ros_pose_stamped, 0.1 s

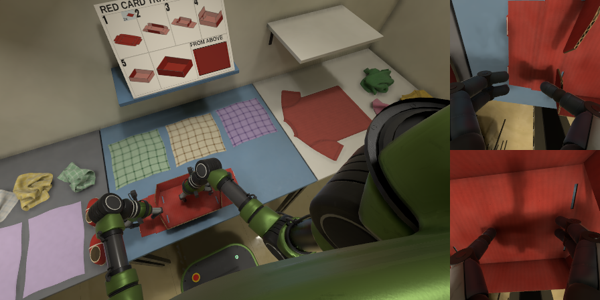R 421 -39 18, 0 -1 -100, -5 -100 1, 97, tips 0 -57 146, 12 56 146, -12 57 146. L 397 185 55, 0 11 -99, -5 -99 -11, 45, tips 0 31 130, 12 -31 131, -12 -31 131. Base. Camera 92 -27 939, 46 -21 -86, -41 -91 0
right_pose: {position: {x: 0.4211, y: -0.0390, z: 0.0185}, orientation: {x: 1.000, y: -0.025, z: 0.002, w: 0.003}}
right_gripper: {position: 0.0970}
right_thumb: {thumb_x: 0.0000, thumb_y: -0.0574, thumb_z: 0.1456}
right_index: {index_x: 0.0115, index_y: 0.0563, index_z: 0.1464}
right_middle: {middle_x: -0.0115, middle_y: 0.0571, middle_z: 0.1464}
left_pose: {position: {x: 0.3966, y: 0.1848, z: 0.0554}, orientation: {x: -0.998, y: 0.025, z: 0.001, w: 0.053}}
left_gripper: {position: 0.0453}
left_thumb: {thumb_x: 0.0000, thumb_y: 0.0314, thumb_z: 0.1296}
left_index: {index_x: 0.0115, index_y: -0.0312, index_z: 0.1309}
left_middle: {middle_x: -0.0115, middle_y: -0.0307, middle_z: 0.1312}
base: {forward: 0.0000, left: 0.0000, turn_left: 0.000}

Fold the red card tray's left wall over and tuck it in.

right_pose: {position: {x: 0.4202, y: -0.0401, z: 0.0150}, orientation: {x: 1.000, y: -0.025, z: 0.001, w: 0.000}}
right_gripper: {position: 0.0931}
right_thumb: {thumb_x: 0.0000, thumb_y: -0.0544, thumb_z: 0.1456}
right_index: {index_x: 0.0115, index_y: 0.0523, index_z: 0.1464}
right_middle: {middle_x: -0.0115, middle_y: 0.0531, middle_z: 0.1464}
left_pose: {position: {x: 0.3970, y: 0.1864, z: 0.0558}, orientation: {x: -0.998, y: 0.025, z: 0.001, w: 0.052}}
left_gripper: {position: 0.0461}
left_thumb: {thumb_x: 0.0000, thumb_y: 0.0320, thumb_z: 0.1289}
left_index: {index_x: 0.0115, index_y: -0.0312, index_z: 0.1299}
left_middle: {middle_x: -0.0115, middle_y: -0.0309, middle_z: 0.1302}
